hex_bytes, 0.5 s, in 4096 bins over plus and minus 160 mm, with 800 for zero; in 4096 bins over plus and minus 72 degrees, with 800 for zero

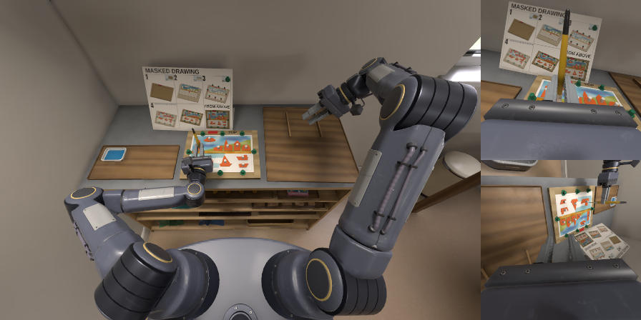R 246 497 515, -64 77 -1, -77 -64 0, 28. L -168 630 490, -7 10 99, 99 -7 8, 11. Base. Head 0 56. Camera 768, 0 83 56, 100 0 0

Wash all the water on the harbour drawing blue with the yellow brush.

8007FB7FE800800800BF76869D67D67AF80980AFFF800800800800800
